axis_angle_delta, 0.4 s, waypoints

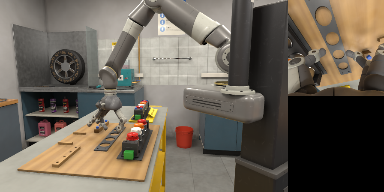R 510 301 54, 0 0 -100, 90 43 0, 60, tips 0 -43 167, 30 125 157, 0 40 169, -30 125 157. Base. Camera -387 689 369, 83 -54 -15, -55 -84 -1

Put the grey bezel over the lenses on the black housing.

position: 0.2 -0.1 -1.0; rotation: 0.00 0.00 1.00 21.4; gripper: 6.0; thumb: 0.0 0.0 0.0; index: 0.0 -0.1 0.0; middle: 0.0 0.0 0.0; ring: 0.0 -0.1 0.0
base: 0.0 0.0 0.0
